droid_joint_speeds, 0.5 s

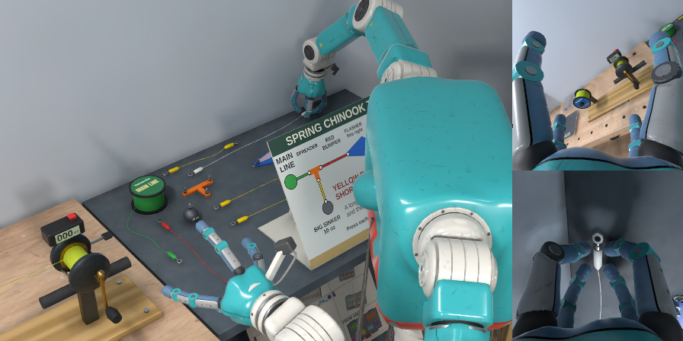R joints 23 96 -82 58 -40 35 38, 226 -816 15, 15 -16 -98, 1 99 -16, 25, tips 0 -20 123, 19 0 123, 0 19 123, -20 0 123. L joints 6 56 33 130 -75 56 -102, 393 323 431, 66 -75 -7, -74 -67 5, 126, tips 0 73 123, 73 0 123, 0 -73 123, -73 0 123. Torso joints 529. Base. Camera 278 1261 1258, 4 -82 -57, -100 -3 -3

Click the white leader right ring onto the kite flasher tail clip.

[0.00, 0.00, 0.00, 0.00, 0.00, 0.00, 0.00, 1.00, 0.000, 0.013, 0.000, -0.013, 0.000, 0.000, 0.000, -0.013, -0.001, 0.015, 0.000, 0.000, 0.00, 0.00, 0.00, 0.00, 0.00, 0.00, 0.00, 0.00, 0.000, 0.000, 0.000, 0.000, 0.000, 0.000, 0.000, 0.000, 0.000, 0.000, 0.000, 0.000, 0.000, 0.000, 0.000, 0.000]
